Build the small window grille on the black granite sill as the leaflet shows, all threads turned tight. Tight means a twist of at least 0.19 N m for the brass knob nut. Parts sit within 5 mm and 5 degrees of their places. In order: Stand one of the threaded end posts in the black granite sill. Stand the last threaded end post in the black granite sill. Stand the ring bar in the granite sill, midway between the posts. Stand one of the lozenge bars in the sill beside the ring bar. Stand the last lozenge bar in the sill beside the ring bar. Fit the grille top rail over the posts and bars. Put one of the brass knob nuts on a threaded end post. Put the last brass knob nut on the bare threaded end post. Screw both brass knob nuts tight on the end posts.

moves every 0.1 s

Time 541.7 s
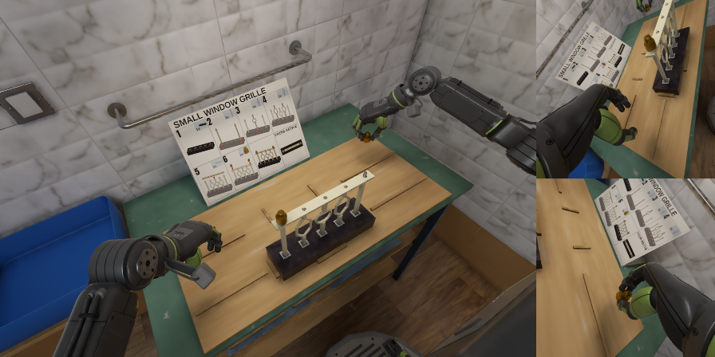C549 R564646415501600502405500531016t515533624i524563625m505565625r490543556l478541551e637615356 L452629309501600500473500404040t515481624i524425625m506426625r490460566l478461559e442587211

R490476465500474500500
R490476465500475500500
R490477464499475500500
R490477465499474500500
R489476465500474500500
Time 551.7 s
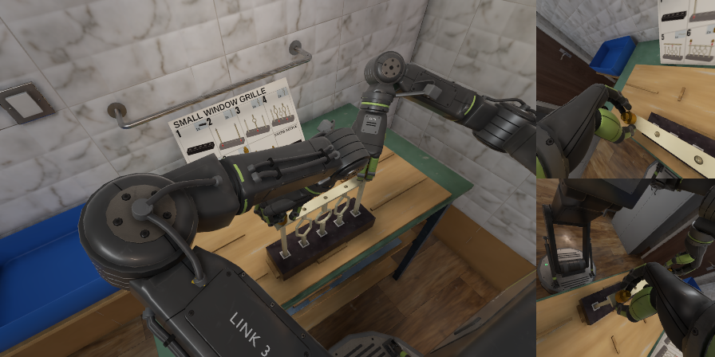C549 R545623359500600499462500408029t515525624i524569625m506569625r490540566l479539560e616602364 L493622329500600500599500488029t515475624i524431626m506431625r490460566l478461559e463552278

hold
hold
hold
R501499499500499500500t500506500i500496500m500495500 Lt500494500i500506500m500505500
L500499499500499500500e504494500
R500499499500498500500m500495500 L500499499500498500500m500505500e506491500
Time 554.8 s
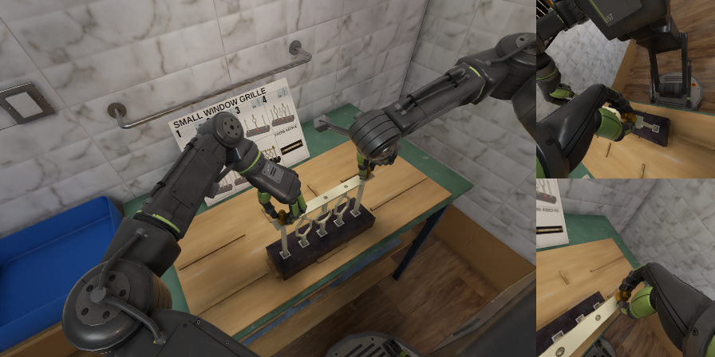C549 R544623359499600502555499584018t514531624i523563625m506564626r490543556l478542551e600564362 L492622329500600500405500531017t516469624i524438625m506437625r490457556l478458551e450576271

R502499498499523499500t501504499i500498499m500497499e484483491 L502498500500523501500t500493498i499503499m500503499
R501500498499511500500t499500500i499500500m500501500 L502498499500511501500t500501500i500500499m500500499
R501500499499504500500t500497500i499503500m500503500e498495498 L502498499500504501500t499503500i500498500m500497500
Rt500495500i499505500m500504500 L501498499t499505500i500496500m500495500
R501499499m500504500 Li500496500
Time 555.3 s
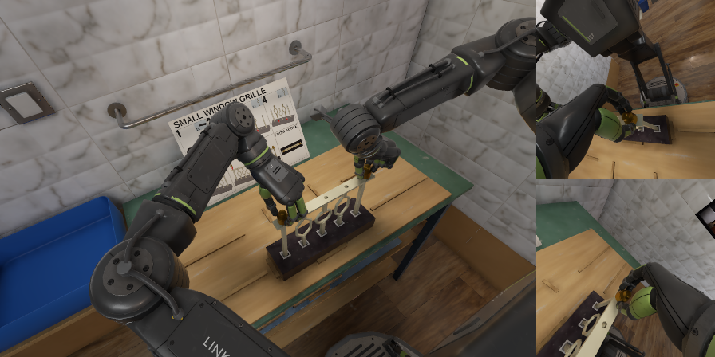C549 R545623359500600501577500564024t514528625i523566625m506567626r490543556l478542551e596558359 L493622329501600500418500557023t516473624i524435625m506434625r490457556l478458551e453576276

R501499499500500500500t500497500i500502500m500502500r500499502l500499501 Lm500498500r500500501
Rr500499504l500498504 Li500498500m500499500r500503503l500500503
Rt501499500r500498507l501497504 Lr500502506l501502505
R501499499500494500500l501498505e501492497 L501499499500494501500r500501504l500501503
R501499499500485500500i501501501r500500503l501500503e505482494 L501499499500485501500r500500503l501502505
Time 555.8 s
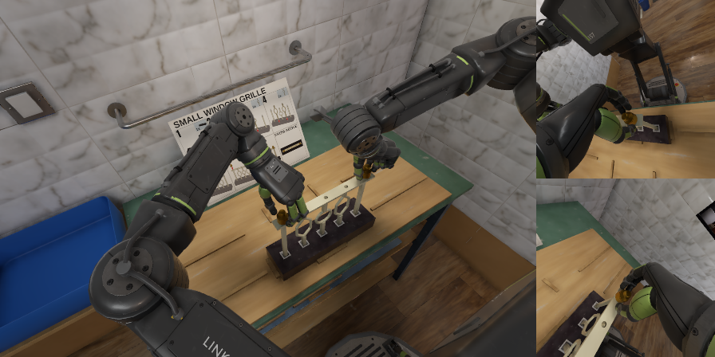C549 R545623359500600500575500566029t515525625i523568625m506569626r490541562l478539555e596557359 L493622329500600500416500554029t515475624i524432625m506431625r490460561l478460555e453576276

R501498499500472500500r500500502l500500503e513483496 L501499498500472500500r500500502
R501498499500460500500i501500500r500500502l500500503 L501499498500460500500
R501499499500453500500r500499503l500500502e533497503 L501499499500453500500r500500502l500500502
R501499499500451501500r500500502l500500502 L501499499500451500500r500500502
R502499499500451501500 L502499499500451500500r500500502l500500501
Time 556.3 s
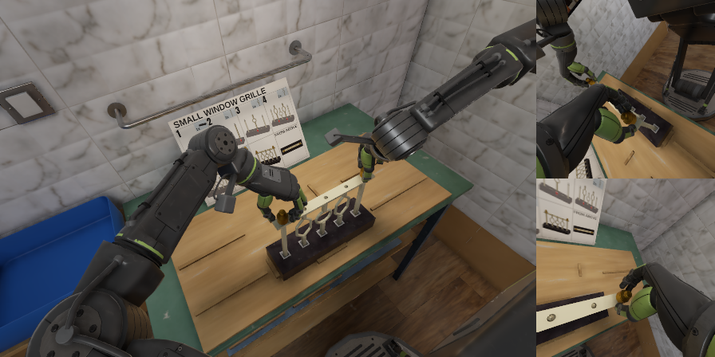C549 R544623358500600500510500599029t515525625i524568625m506569626r490540565l478539559e611552359 L492622329499600500401499483029t515475624i524432625m506431625r490460564l479461559e444576259

R502499500501452500500e550509502 L502499500500451500500r500500502e491488465
R502499500501455500500l501500500 L501499500500454500500
R501499500500458500500 L501499500500458500500e499479478
R501499500500460500500 L501500499500460500500
R501499500500462501500e534514495 L501499499500461500500
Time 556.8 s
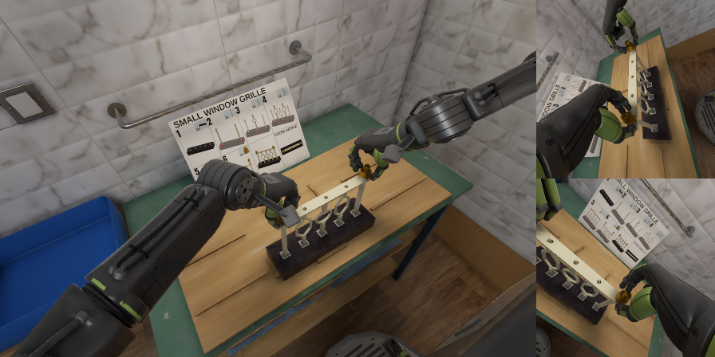C549 R545623358500600500433500574029t515525625i524568625m506569626r490541566l479539560e635559359 L493622329500600499446499416029t515475624i524432625m506431625r490460566l479461559e442566244

R501499500500463501500 L500499500500462500500
R501499500500463500500 L500499500500463501500e503492507
R500499499500463500500 L500499500500463501500e502502514
R500499500500464500500 L500499500500462500500
R500499500500463500500e500523506 L500499499500461500500
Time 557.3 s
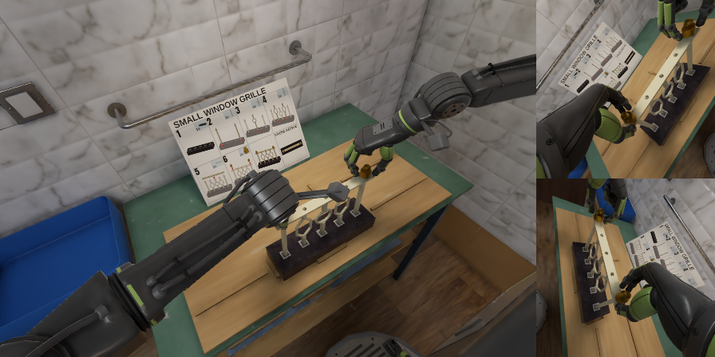C549 R545623359500600499401500514029t515525625i524568625m506569626r490541566l479539560e644565357 L493622329500600499513499401029t515475624i524432625m506431625r490460566l479461560e444563249

R500499499500461500500e495533510 L500499499500461501500
R501500499500459500500 L500499500500459501500
R501499499501455500500 L500499500500455500500
R500498498501452501500 L500499499500452500500e527484542
R500499498500450501500 L500499498500451501500
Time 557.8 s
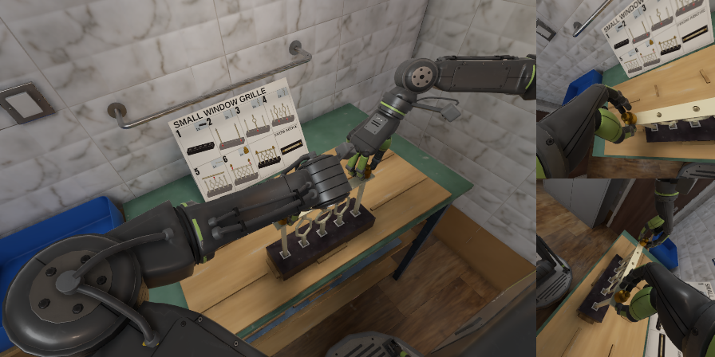C549 R545623359500600500416500446029t515525625i524568625m506569626r490541566l479539560e635577363 L493622329501600500575499434029t515475624i524432625m506431625r490460566l479461560e454555268

R500499498500450500500 L501498498500451501500e531488537
R500500498501451500500 L501499498499451500500e535480530
R500499499501455500500t500505500i500495500m500494500 L500499498500455500500t500495500i500505500m500505500e534479523
R500499498501463500500 L501498498500463501500e527484516
R500499498501475499500t500505500i500495500m500494500 L501498498500475500500i500505500m500505500e520490510
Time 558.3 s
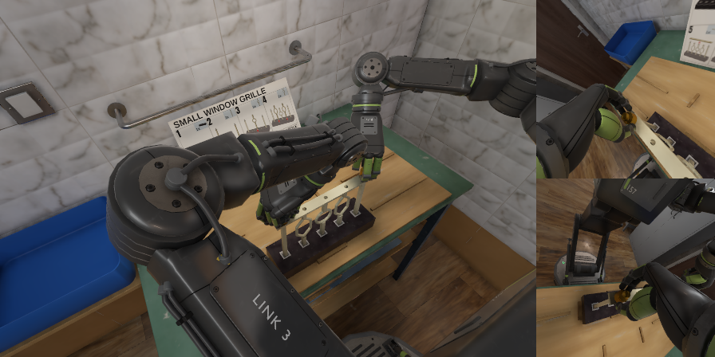C549 R545623359500600499494499400022t515528625i524565625m506565626r490541566l479539560e614579366 L493622329500600500598500521022t515472624i524435625m506435625r490460566l479461559e471546282

R500499498501487499500t500504499i499499500m500498499 L500499499500487500500i500501500m500501500
Rt501513496i499495498m500494497r500500498l500500498 Lt501488497i499505499m500505498r500500499l500500499
R500499499500500500500t501523492i498490496m500490495r500500497 Lt502478492i498510496m500509495r500500497l500500497
R500499499500507500500t501524491i498488496m500488495l501500497 L500499499500507500500t503474490i498513495m500512494l501500497
R500498499500517500500t501525490i498488496m499487494r500500497 L500499499500517500500t503477491r500500497
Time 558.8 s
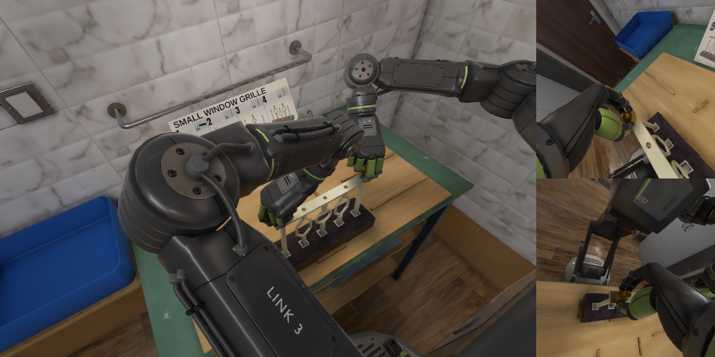C549 R545623359501600499501499400017t515531624i523563625m506564625r490540563l479539557e611580366 L493622329500600500596500529017t515468624i524436625m506437624r490460563l479461557e473545283

R501498499500528500500r500500497l501500497 L500499498500528499500t503476491i498515496m499513495r500500497l501499498
R501499498500541500500e536497498 L500499498500541499500t502475491l500500498
R500499498500550500500t503523491r500500497l500500498 L500499499501550499500i497514495r500500497l500500498
R500498499500553500500t503522492i499490497m500488495l500500498 L500499499501553499500t501478492i497512496m501510496r500500497l500500498
R500498499500552500500t502520493m500489495r500501497l500500498 L500500499500552500500t500484494i498509497m501508497l500499498
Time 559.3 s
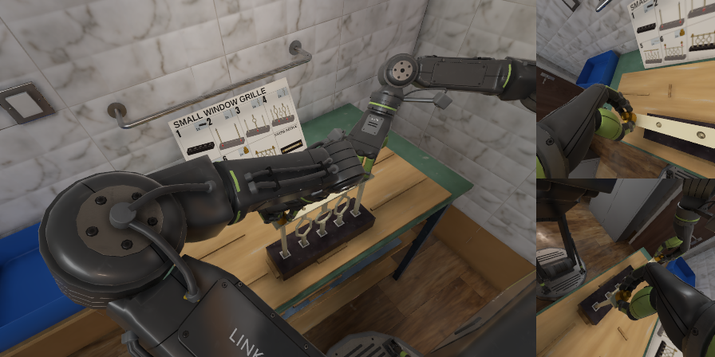C549 R545623359501600499431500428017t515531624i524562625m505563625r490540559l479539554e631579364 L493622329501600500588499453016t516468624i524437625m505438625r491460559l479460554e461545270

R500499499500550501500t502519493i499491497l500501498e536487488 L500500499500549500500t500487496i498507498m501506498r500499498l500499498e470513461
R499499499500547501500t502518494i498492498m500490496 L500500499500546499500t500490497i498506498m501505498l500499498
R500499498500543500500t502517495i498493498m500491497r499501498l500501499e519480490 L500500499500543499500t500490497m501504498r499499498
R500499498499540500500l500501499 L500500499500540500500t500490497i499506498r499499499l500499499
R500499499499538500500t502516495m501492497r499501499 L501500499500538500500t500488497i499507498m500506498l500499499e487513475
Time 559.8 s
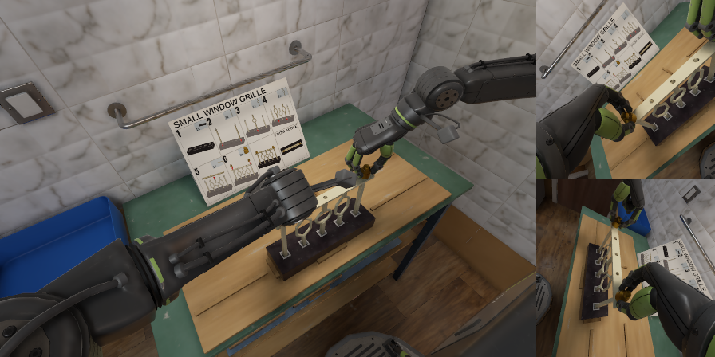C549 R545623358500600500400500504017t515531624i523562625m505563625r490542556l479541552e644570358 L493622329500600499523499403017t516469624i524437625m506437625r490459557l478459551e448554250

R500499500500537500500i499494498r500502499l500501499 L501500499500537499500t500483495i498509497m500508497r500498499
R500499499500536500500t501515495e489485501 L501499499500536499500t501479493i498511497m500510497
R500499499500536500500 L501499499500536499500t501480493i498510497m500509497
R500499499500536500500 L501499499501536500500e493523499
R500499500500537500500t503518494m499491496 L502499499501537500500t501482494i498508497m500507497e492532505
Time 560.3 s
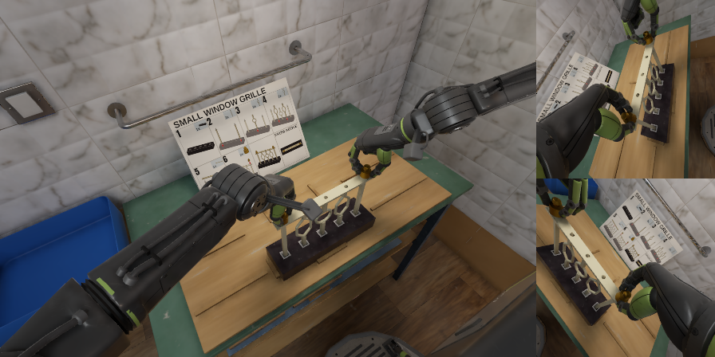C549 R545623358499600500425500566018t514530624i523562625m507564625r490543556l478542551e639563359 L493622329500600499457499410017t515469624i524438625m506438625r490457556l478458551e443562244

R500499500500539500500t504519494i499493498m499490496 L502499499500539500500t501484495e493538512
R500499499500543499500t504520493 L501499499500544500500t501485496i499507498m500506498
R500499499500548499500t503521492i499492497m500489495e448485504 L501499499500548499500t500486496
R500500499500551500500t503521493 L501498499501551499500
R501500499500553499500t503520493e446488496 L502498499501553500500t500487496
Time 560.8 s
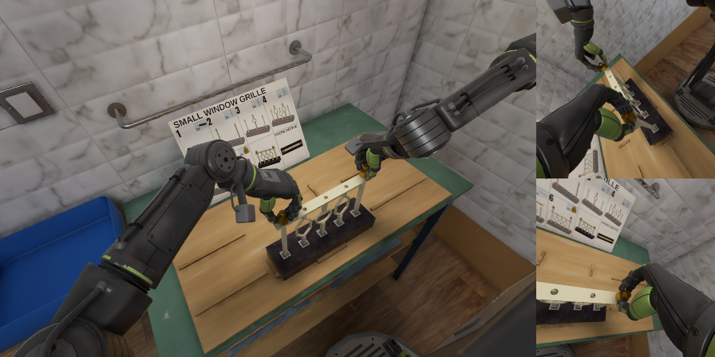C549 R545623359498600501498499600017t514531624i524562625m507563625r490543556l478542551e615557361 L492622329500600499404500471017t516469624i524437625m506437625r490457556l478458551e443576256

R501500498499554499500t503521492e448480488 L502498500501554500500t500488497i498507498m500505498
R501500498499552499500e454472481 L502498500500552500500t499490497i498506498
R501499498499543499500e465478482 L502498499500543500500i498505498m500504498
R501499498500531499500t502516495i499494498m499491497e476488488 L502498499500531501500t499493498i499504499m500503499
R502499498500518500500t501504499i500498499m500497499 L502498499500517501500t500498500i500501500m500501500
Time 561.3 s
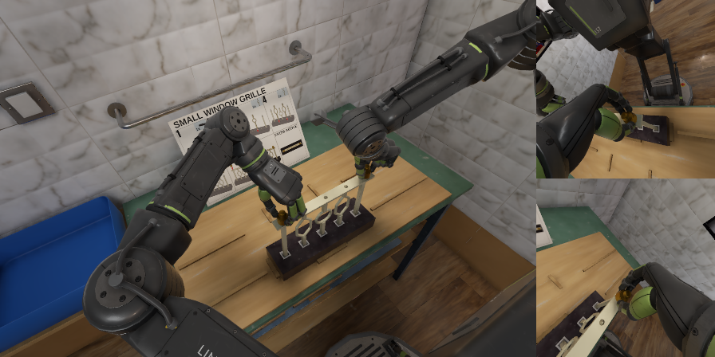C549 R544623359500600501572499569017t515531623i524562625m507564625r490543556l478542551e594546353 L492622329501600500414500551018t516470624i524437625m506437625r490457556l478458551e452578275

R501499499500508500500t500498500i500501500m500501500 L501498499500507501500t500501500i500499500m500499500
R501499499t500496500i500503500m500503500 L501498499t500503500i500497500m500497500
Ri500504500m500503500 L501498499500501501500t500505500i500495500m500495500
hold
Rt500498500r500499501l500499501 Lt500502500m500497500r500501502l500501501
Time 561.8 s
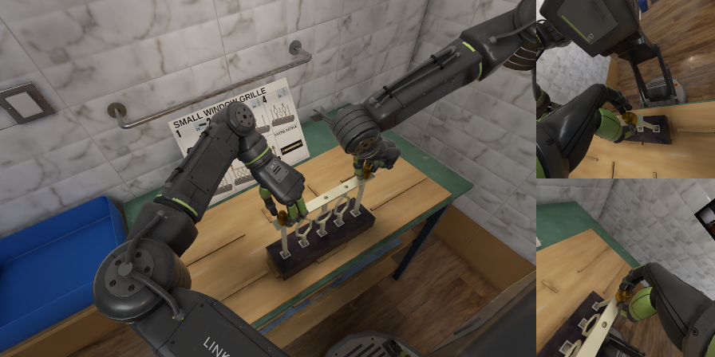C549 R545623358500600501577499564025t514527624i524566624m507567625r490543556l478542551e593546353 L493622329500600500418500557027t516474624i524432626m506433626r490457556l478458551e453577277

Ri500501501m500501500r500499502 Lt499501500r500502504l500502504
Rt501498501i500501501r500498506l500499504 Lr500501503l501503504
Ri499501501m500501500r500499504l501499503 Lr500501506l501501505
R502499500i499501500r500498507l501499506
Rr500499505 Ll500500503
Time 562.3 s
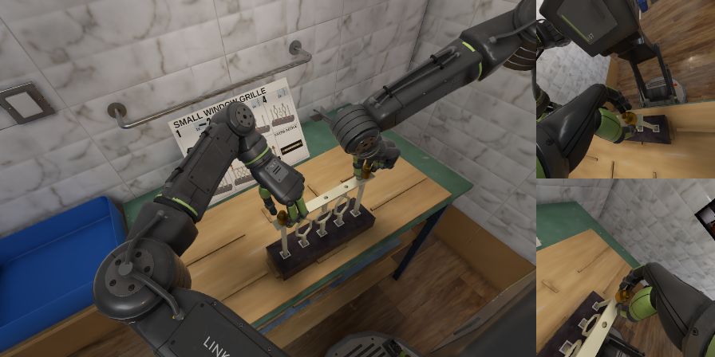C549 R545623359500600501577499564028t515525624i524568626m507568625r490541561l478540554e593546353 L493622329500600500418500557029t515475624i524431626m506431626r490459561l479461556e453577277

Ri500501500l500499504 Lr500500502
Rr500500502l500500502 Lr500500502l500500502
hold
R501499499500494500500 L501499499500494500500
R501499499500486500500 L501499499500486500500r500501501
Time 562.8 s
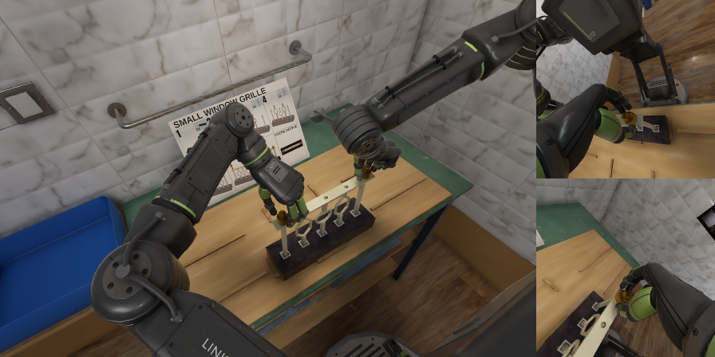C549 R545623359500600501573499569029t515525624i523569625m507569625r490540566l478539559e594546353 L493622329500600500414500552029t515475624i524431626m506431626r490459565l478461559e453577276

R501499499500474501500e514495500 L501499499500473500500
R501499499500461501500 L501499499500461501500e483499469
R501499499500453500500 L501499498500454501500
R501498499500451500500 L502499499500451500500e483494459
R502499500500452500500 L502499500501451500500
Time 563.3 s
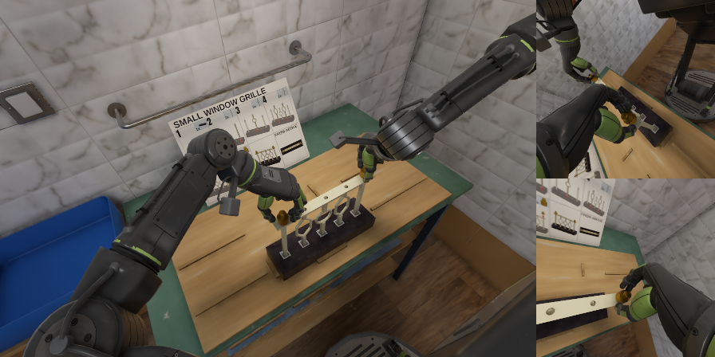C549 R545623358500600500503500600029t515525624i524569625m507569625r490540566l478539559e609544355 L492622329499600499403499476029t515475624i524431626m506431626r490460566l478461559e444576259

R502499500500452500500e549509504 L501499500500451500500
R501499500500454500500 L501500500500454500500
R501499500501458501500 L501499500500457500500e499481479
R502500500500461501500 L501499499500460500500
R502500499500462500500e533514497 L501499499500461500500
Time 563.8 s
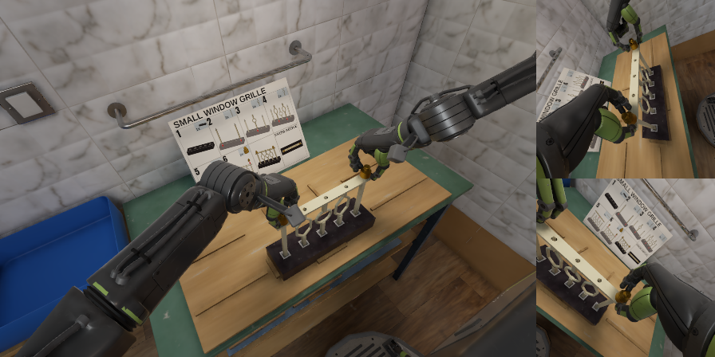C549 R545623359499600500429500571029t515525624i524569625m507569625r490540566l478539559e634552356 L493622329500600499451499413029t515475624i524431626m506431626r490460566l478461559e442568244

R501499500500462500500 L500500500500462500500
R500498500500463500500 L500499500500463501500e506481506
R500499500500465500500 L500499500500464501500
R500499500500466501500e509519504 L500499500500465500500
R500499499500465501500e505532509 L500499499500464500500
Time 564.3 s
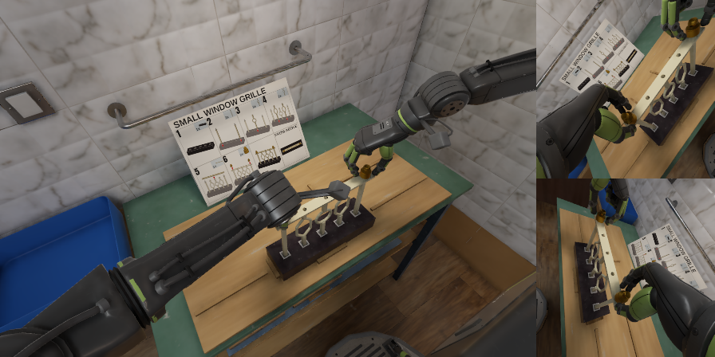C549 R545623359499600499401500512029t515525624i524569625m507569625r490540566l478539559e643559356 L493622329501600499516499401029t515475624i524431626m506431626r490460566l478461559e445560248

R501499499501463500500e499540512 L500498499500463501500
R502499499501461500500e490541513 L501499500500462501500
R501499499500458500500 L501499500500458500500
R500500499500453500500 L500499499500453500500e526485541
R499499499501451501500 L500499498500451501500
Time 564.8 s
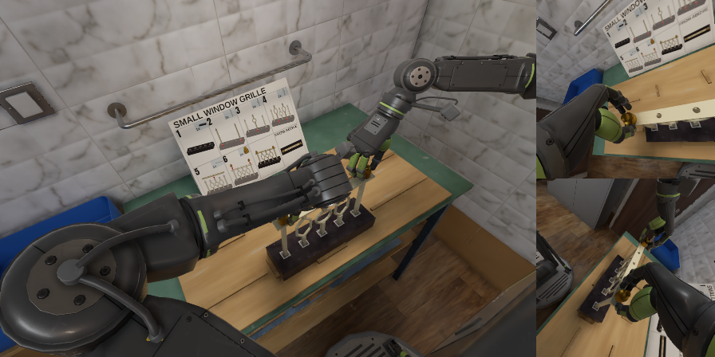C549 R545623359501600499417500445029t515525624i524569625m507569625r490540566l478539559e636576362 L493622329501600500576499435029t515475624i524431626m506431626r490460566l478461559e454552266

R499499498501451501500 L500499498500451501500
R500499498501451500500e455504508 L501499498500451500500e528495534
R500499498501452499500t500506500i500495500m500495500 L501499498500452500500t500495500i500507500m500505500e531487527
R500499498500460499500 L500499498500460500500e530483519
R500499498500469500500i500494500m500495500 L500498498500470500500t500495500m500505500
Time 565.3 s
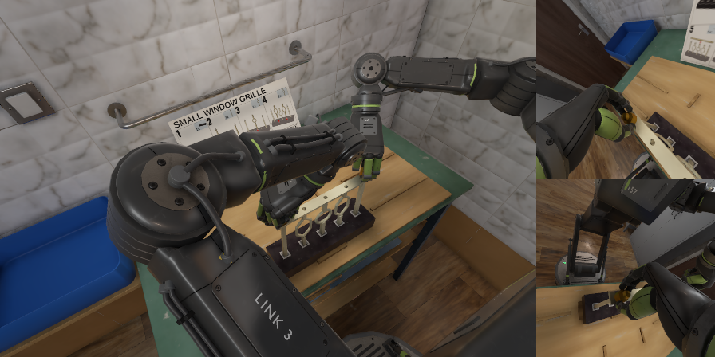C549 R545623359500600499494499400021t515529625i524565626m507565625r490540566l478539559e615578366 L493622329500600500598499521021t515472625i524436626m506435626r490460566l478461559e470546282

R501499498501482500500t500506498i500497499m500498499 L501498499500482500500t500496499i499502499m500501499e511498508
R500499498501492500500t501516495i499493498m499493497r500500498l501500498 L500499499500492500500t501487496i498506497m500505497r500499498l501500499
R500499499501499500500t502525490i498489496m499489495r500500497 L500499499500499500500t502480493i498510496m500509496r500500497l501500497
R500498499501504500500t502525491i498488496m499488495l501500497 L500499499500504500500t503480493i498511496m500510496
R500498499500513499500t501524491r500500497 L500499499500513500500t502484495i499510497m500508497r500500497
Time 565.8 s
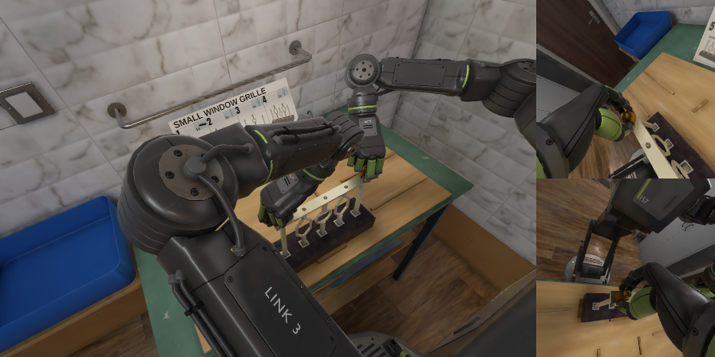C549 R545623359500600500504500400017t516532624i523563625m506564625r490540563l479539557e611579366 L493622329500600500595500531017t515469624i524437625m506436625r490460563l479460557e473545283

R500498499500523500500t501525490i498487495m500486494r500500497l500500498e518498500 L500498498500523500500m500508497r500500497l500500498
R501498499500537500500t502524491i498487496l500500498 L500499498500536500500l500500498
R501498498500548500500t502523492i499489497m500487495r500500497l500500498 L500499498500548499500r500500497l500499498
R500498498500552500500t502522492i499490497m499488495l500501498e545496493 L500499499500553499500
R500499499500553500500t502520493i499492497m499490496r500501497l500501498 L500499499500552499500t501482494i498510497m500509497r500499497l500499498
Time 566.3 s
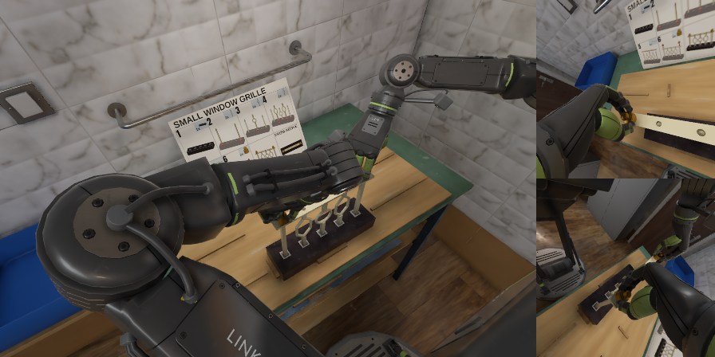C549 R545623359501600500429500429017t515531624i524562625m507564625r490540559l479540553e629578364 L493622329501600499587499451017t516469624i524437625m506437625r490460559l479460554e462545272

R500499499500551501500t502516495i499493498m499492497l500501498e538488488 L500500499500550500500t501479492i498512496m500510496l500499498
R500499499500548501500t502513496i499495498m499493497r500501498l500501498 L500500499501548500500t502477491m500511495
R500499499500543500500e521480489 L500499499500544499500t502478492r499499498l500499498
R499499499499540500500r499501499l500501499 L500500499500539499500t501486495i498508497m500507497
R500499499499538500500t502516495i498493498m500491497 L500500499500537499500t500487496i498508498e487512473
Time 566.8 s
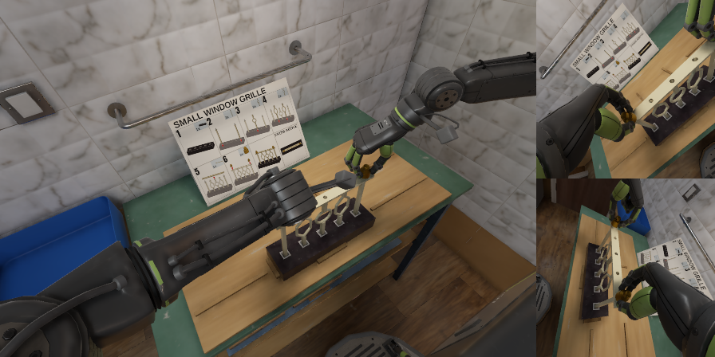C549 R545623359500600499400500505017t515531624i524562625m506564625r490541557l478542551e644569358 L493622329500600499523499403017t516469624i525438625m506437624r490459556l478458551e448554252

R500499499500537501500t502520493i498491497m500489496r499501499 L501499499500537500500r500498499
R500499499500536500500t503522492i498490497r500502499e494497502 L501499499500536500500t501483494i498509497
R500499500500536500500 L501499499500536499500t501486496i498507498m500506498
R500499500500536500500t503521493i499491497 L501499500500536499500m500505498
R500499500500536500500 L501499500501536500500e491528501
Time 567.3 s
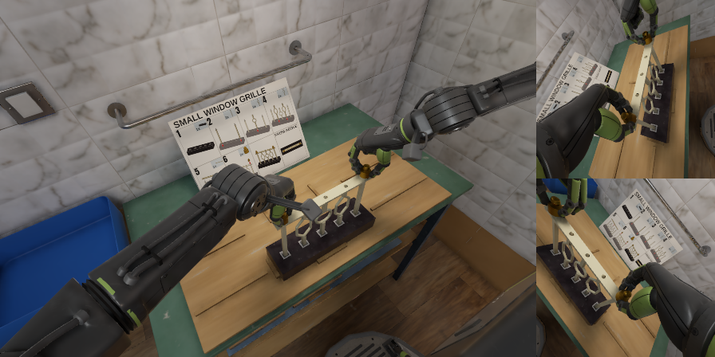C549 R545623359500600500425500566017t515532624i524562625m506564625r490543556l478542551e640565359 L493622329500600499457499410017t516470624i524438625m506437624r490457556l478458551e444560244

R500499499500536500500 L501499499501537500500t500486496e491537507
R500499499500540500500t502519494 L501499499500541500500e495536516
R501499499500546500500 L501498499500546500500
R501499499500550500500t502518494i498493498m500490496 L502498499501550499500
R501500499499552500500t502517494m500491496e446491499 L502498499501553499500t500484495i499509497m500507498e511510539
